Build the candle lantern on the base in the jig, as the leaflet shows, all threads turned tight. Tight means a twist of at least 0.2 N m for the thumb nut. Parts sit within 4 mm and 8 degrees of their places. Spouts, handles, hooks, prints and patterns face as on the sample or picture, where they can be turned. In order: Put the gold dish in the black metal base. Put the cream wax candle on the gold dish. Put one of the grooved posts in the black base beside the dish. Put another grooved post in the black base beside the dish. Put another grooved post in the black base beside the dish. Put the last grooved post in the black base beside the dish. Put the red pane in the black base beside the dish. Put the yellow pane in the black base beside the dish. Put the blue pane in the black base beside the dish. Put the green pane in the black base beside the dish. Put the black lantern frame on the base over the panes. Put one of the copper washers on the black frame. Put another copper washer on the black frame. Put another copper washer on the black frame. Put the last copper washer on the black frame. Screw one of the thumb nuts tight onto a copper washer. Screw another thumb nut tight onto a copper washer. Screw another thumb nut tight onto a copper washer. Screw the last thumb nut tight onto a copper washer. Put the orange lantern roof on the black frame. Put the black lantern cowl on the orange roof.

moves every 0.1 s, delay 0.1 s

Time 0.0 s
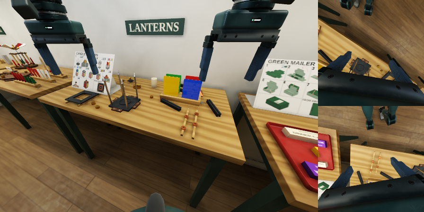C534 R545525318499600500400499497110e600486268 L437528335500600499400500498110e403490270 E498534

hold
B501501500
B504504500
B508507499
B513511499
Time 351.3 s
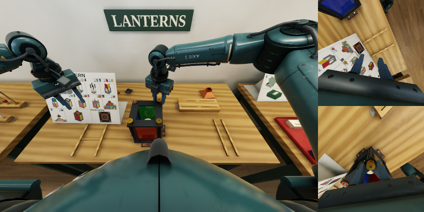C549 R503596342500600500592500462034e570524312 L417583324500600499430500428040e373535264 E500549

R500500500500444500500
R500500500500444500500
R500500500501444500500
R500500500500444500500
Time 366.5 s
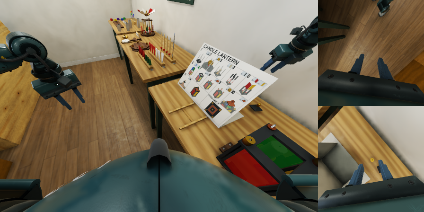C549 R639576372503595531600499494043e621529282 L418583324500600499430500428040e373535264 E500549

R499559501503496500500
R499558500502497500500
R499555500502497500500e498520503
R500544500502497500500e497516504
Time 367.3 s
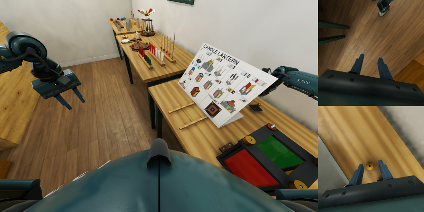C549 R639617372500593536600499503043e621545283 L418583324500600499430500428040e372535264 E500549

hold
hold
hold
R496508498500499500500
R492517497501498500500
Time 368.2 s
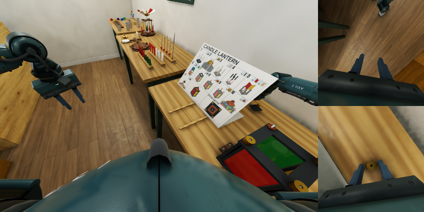C549 R637623372500593537600498505043e621547282 L418583324500600499430500428040e373535264 E500549

hold
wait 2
R500500500500500500460
R500500500500500500460
R500500500500500500460
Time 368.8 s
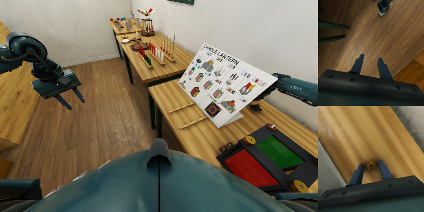C549 R637624371500593537600498505043e621548283 L418583324500600499430500428040e373535264 E500549

R500500500500500500466
hold
hold
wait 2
R500494500
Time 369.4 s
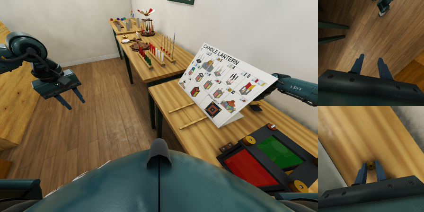C549 R637624371500593537600498505024e621548283 L418583324500600499430500428040e373535264 E500549

R500485500500499500500
R501472496500495500500
R501460489500489500500
R502453479500482500500
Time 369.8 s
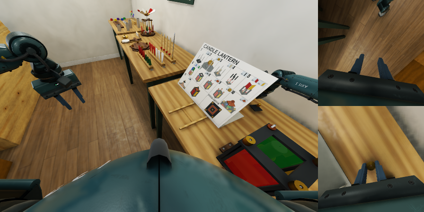C549 R637619371499593537600498507024e623545280 L418583324500600499430499428040e373535264 E500549

R502451469500475501500
R503451463500470501500
R502453460499466500500
R499456456499463500500
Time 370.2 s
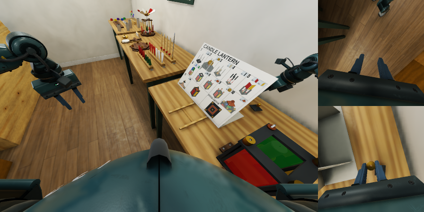C549 R638596359486593534591499542024e631538267 L418583324500600499430500428040e373535264 E500549

R495461452499462501500
R490470448500462501500
R484479446500462501500
R475488445499461500500
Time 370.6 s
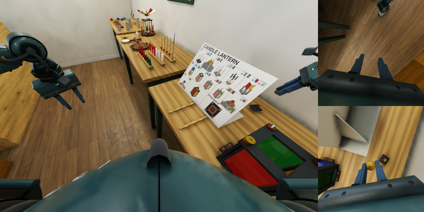C549 R636580338470593521555499583024e635536255 L418583324500600499430500428040e373535264 E500549

R468494446499461500500
R462494450499463500500
R458492454499466500500
R453492460499470500500
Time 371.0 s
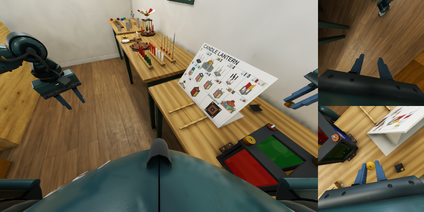C549 R623575315464593501501499600024e637538242 L418583324500600499430499428040e373535264 E500549

R452492466499474500500
R459494474498481500500
R470496482499488501500
R484498491499494501500
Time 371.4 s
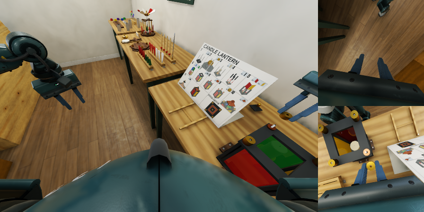C549 R604572301467594487464500593024e637538237 L418583324500600499430500428040e373535264 E500549

hold
hold
hold
R499500500
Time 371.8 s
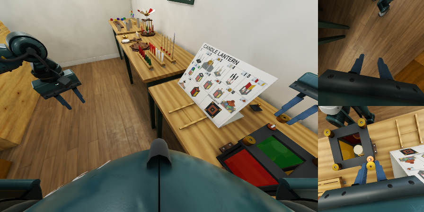C549 R600571298467593484459501591024e637538237 L418583324500600499430500428040e373535264 E500549

R498501499
R496502498
R496502497
R496502496500500501500
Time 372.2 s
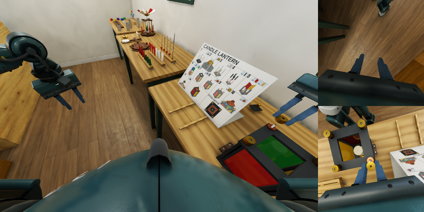C549 R599572298467593485459501591024e637538237 L418583324500600499430500428040e373535264 E500549

R496502497
R496502497
R496502497
R496503497500500501500
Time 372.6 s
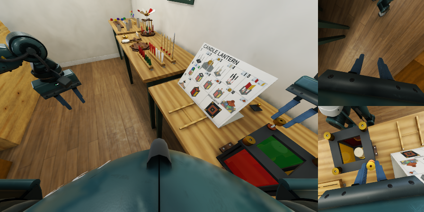C549 R597573296467593485459500591024e637538236 L418583324500600499430500428040e373535264 E500549

R497504499
R499505500
R500505500
R500505500
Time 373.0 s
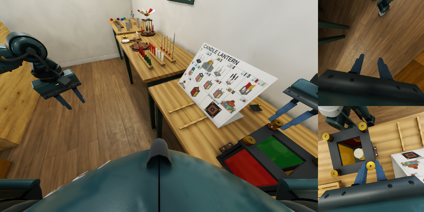C549 R596574296466593485459500591024e637539235 L418583324500600499430500428040e373535264 E500549

R500500500
hold
R500500500
hold
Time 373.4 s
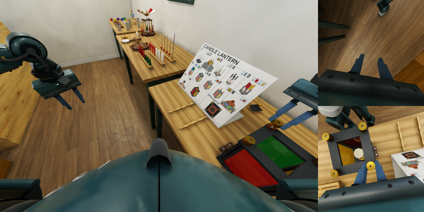C549 R596574296466593485459500591024e637538235 L418583324500600499430500428040e373535264 E500549

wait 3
R500501500
R500502500
R500503500
hold
hold
R500502500
hold
hold
R500502501
hold
R501502500
hold
R501502499
hold
R500503498
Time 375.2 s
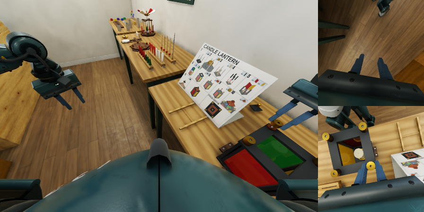C549 R596574296465593485459500591024e637538235 L418583324500600499430500428040e373535264 E500549

hold
R499502499
R498502499
hold
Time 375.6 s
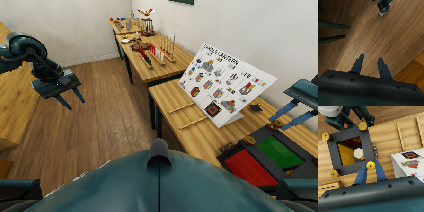C549 R596574296466593485459500591024e637538234 L418583324500600499430500428040e373535264 E500549

R498502501
hold
R500502502
R501502503
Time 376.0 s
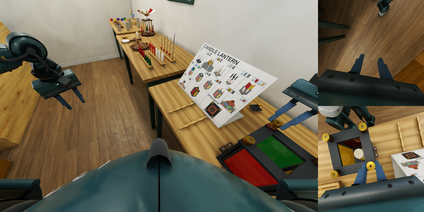C548 R595574296466593485459500591024e637538235 L418583324500600499430500428040e373535264 E500549

hold
R502503501
R503502500
R504502500
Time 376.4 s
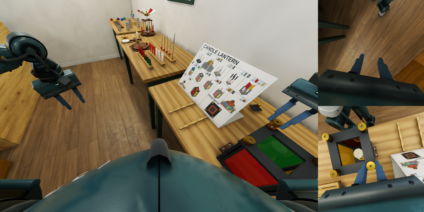C548 R596574297466593484459500591024e637538236 L418583324500600499430500428040e373535264 E500549

R504502499
R503503498
R501502498
R500502500
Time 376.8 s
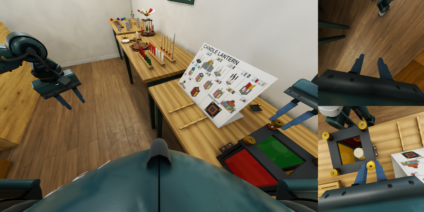C549 R597575296465593485459500591024e637538235 L418583324500600499430500428040e373535264 E500549

hold
R500501500
R500501500
R500502500
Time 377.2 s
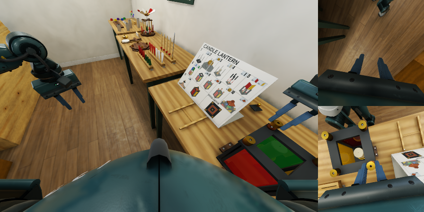C549 R596575296466593485459500591024e637538235 L418583324500600499430500428040e373535264 E500549

R500502500
R500502500
R500502500
R500502500
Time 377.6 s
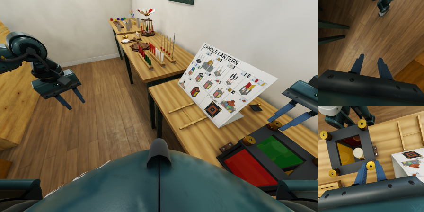C549 R596576296466593485459500591024e637538234 L418583324500600499430500428040e373535264 E500549

R500502500
R500502500
R500503500
hold
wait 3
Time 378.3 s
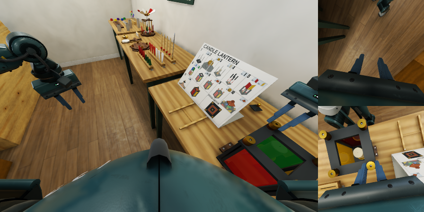C548 R597577296466593484459500591023e637538234 L418583324500600499430500428040e373535264 E500549

R500503500499500500500
R500502500
R500500500500500500500
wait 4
R500500500500500500513
hold
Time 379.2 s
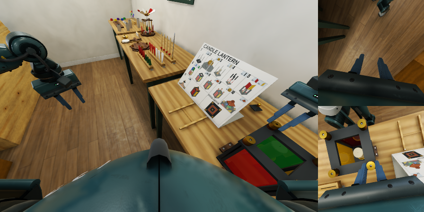C549 R596577296466593484459500591023e637538234 L418583324500600499430500428040e373535264 E500549

hold
hold
R500500500501500499500
R501501500503500495500
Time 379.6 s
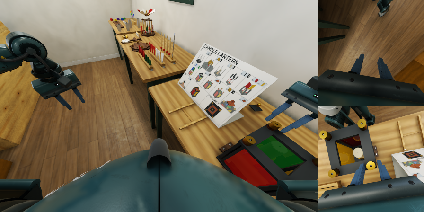C549 R596577296466593484459500591036e637538234 L418583324500600499430500428040e373535264 E500549

R501501500505500489500
R501501501507500484500
R501501501509500481500
R501501501508500482500
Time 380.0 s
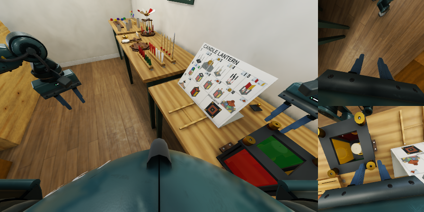C549 R597577296484598493459500591036e637538234 L418583324500600499430500428040e373535264 E500549

R500501500506500487500
R500501500503500493500
hold
hold
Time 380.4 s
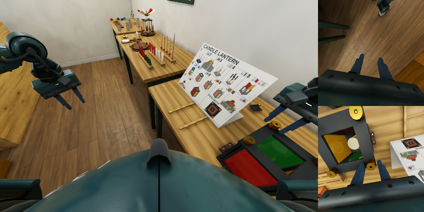C549 R597577296500600500459500591036e637538235 L418583324500600499430500428040e373535264 E500549

R500500500
hold
R500500500500508500464
R500500500500524500500
R500500500500538500500
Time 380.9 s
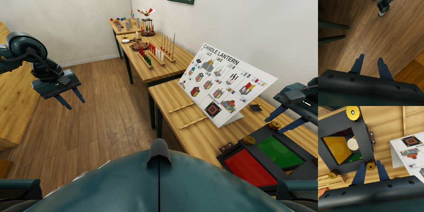C549 R597577296501600500468500595028e637538236 L418583324500600499430500428040e373535264 E500549

R500500500501547500500
R500500500501552500500
R500500500500554500500
R500500501501554500500
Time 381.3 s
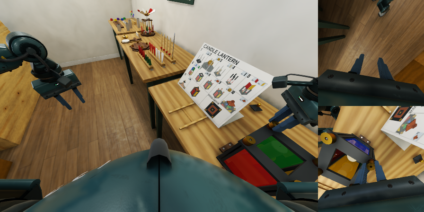C549 R597577296501600500539500592022e637538235 L418583324500600499430500428040e373535264 E500549

R500500501501554500500
R500500501501546500500
R500500501501532500500
R500500501501522500500
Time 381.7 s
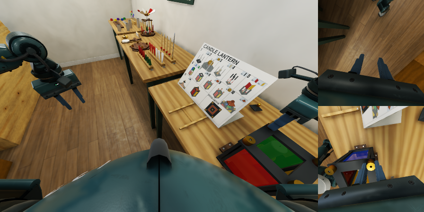C549 R597577296500600500590500543022e637537235 L418583324500600499430500428040e373535264 E500549

R501500501501518500500
R501500501501517500500
R501500501501518499500
R501500501501526499500
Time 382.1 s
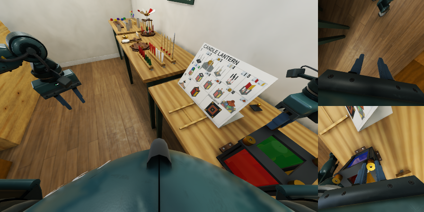C549 R597577296500600500599500516022e637537235 L418583324500600499430500428040e373535264 E500549

R501500501501540500500
R501500501501551499500
R501500501501554499500
R501500501501554499500e501502502
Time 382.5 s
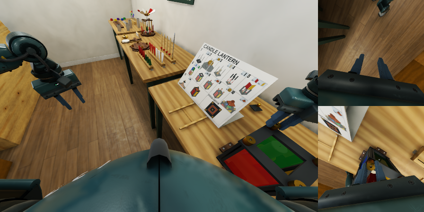C549 R597577296500600500589500455022e637537235 L418583324500600499430500428040e373535264 E500549

R501500501500554499500
R501500501500554499500
R501500501500554499500
R502500501500554499500
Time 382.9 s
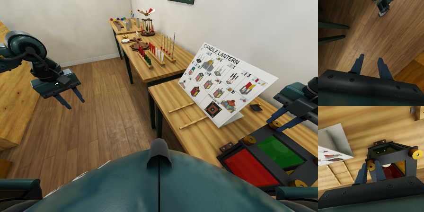C549 R597577296500600500529500404022e637537236 L418582324500600499430500428040e373535264 E500549

R502499500500554499500
R502499500500551499500
R501499500500544499500
R501499500500531499500
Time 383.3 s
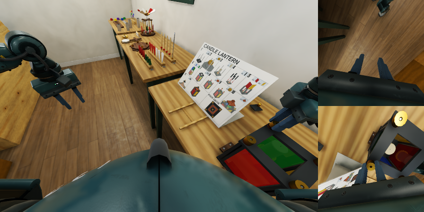C549 R597577296500600500453500412022e637537235 L418582324500600499430500428040e373535264 E500549

R501499500500514499500
hold
hold
R501499500500484499512
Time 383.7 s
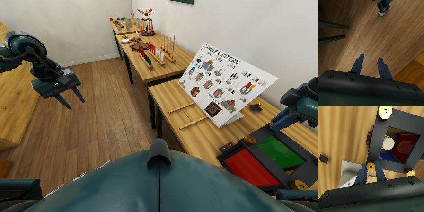C549 R597577296500600500437500423022e637537235 L418582324500600499430500428040e373535264 E500549

R501499500500466499500
R501500500500454500500
R500501500500447500500
R500500500500445500500
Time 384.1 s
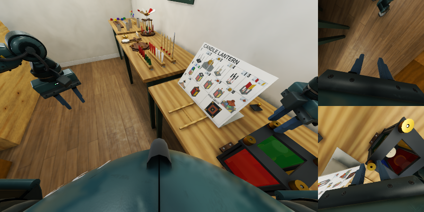C549 R597577297500600500485500401034e637537235 L418582324500600499430500428040e373535264 E500549

R500500500500444500500
R500500500500444500500
R500500500500444500500
R500500500500444500500
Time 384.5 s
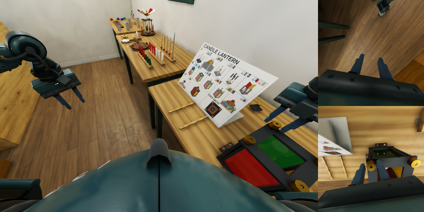C549 R597577297500600500564500423034e637536235 L418582324500600499430500428040e373535264 E500549

R500500500500444500500
R500500500500444500500
R500500499500444500500
R500500499500444500500
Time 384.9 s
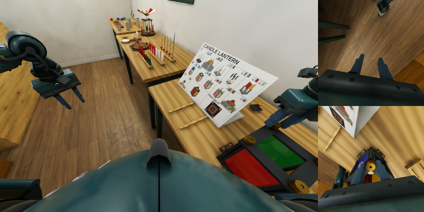C549 R597577297500600500600500498034e637536235 L418582324500600499430500428040e373535264 E500549

R500500500501444500500
R499500500500444501500
R499501500500443500500e501503502
R500501500500443500500
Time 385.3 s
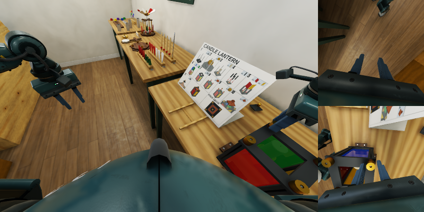C549 R597577296500600500568500574034e637536235 L418582324500600499430500428040e373535264 E500549

R500500500500444500500
R500500500500444500500
R500500500500444500500
R500500500500444500500
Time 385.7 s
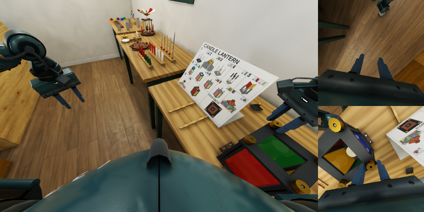C549 R597577296500600500489500599034e637536235 L418582324500600499430500428040e373535264 E500549

R500500500500444500500
R500500500500444500500
R501500500500444500500
R501500500500444500500
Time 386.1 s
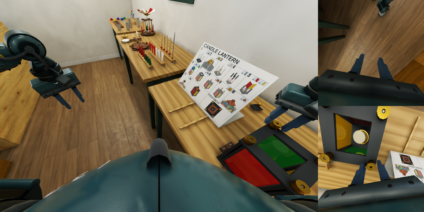C549 R597577296500600500418500557034e637536235 L418582324500600499430500428040e373535264 E500549

R500500500500446500500
R500500500500452500500
R500500500500460500500
R500500500500476500500
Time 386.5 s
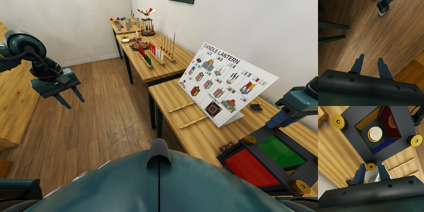C549 R597576296500600500401500484034e637536235 L418582324500600499430500428040e373535264 E500549

hold
hold
hold
R500500500500517500466
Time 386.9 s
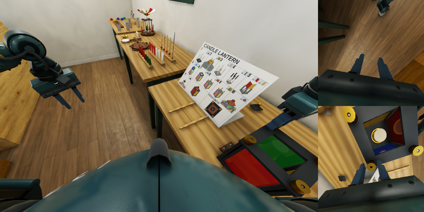C549 R597576296500600500404500471034e637536235 L418582324500600499430500428040e373535264 E500549

R500500500500534500500
R500500500500546500500
R500500500500553500500
R501500500500556500500
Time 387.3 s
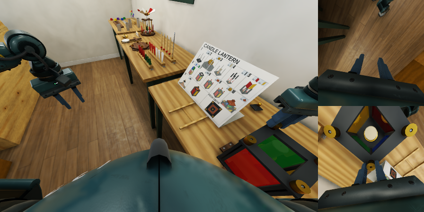C549 R597577296500600500401500514023e637536235 L418582324500600499430500428040e373535264 E500549

R501500500500556500500
R501500500500556500500
R500500500500556500500
R500500500500556500500
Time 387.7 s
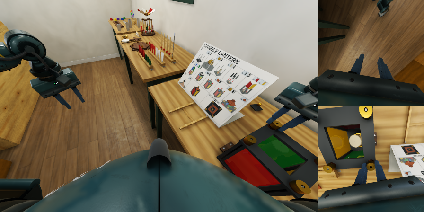C549 R597577296500600500454500589023e637535235 L418582324500600499430500428040e373535264 E500549

R500500500500556500500
R501500500499556500500
R501500500500556500500
R500500500500557499500
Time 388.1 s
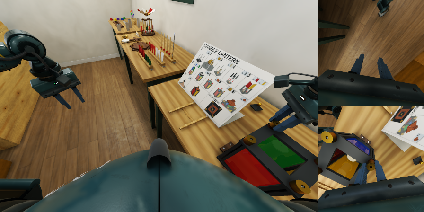C549 R597577296500600500537500593023e637535234 L418582324500600499430500428040e373535264 E500549

R500500500500556500500
R500500501500556500500
R500500501500556500500e501503502
R501500501500556500500
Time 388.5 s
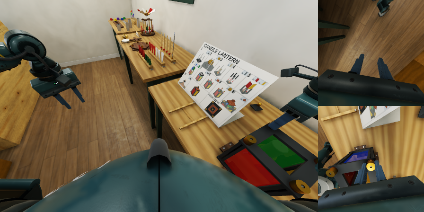C548 R597577296500600500594500534022e637534235 L418582324500600499430500428040e373535264 E500549

R501499501500557499500
R501499501500557499500
R501499501500556500500
R501499501500556499500
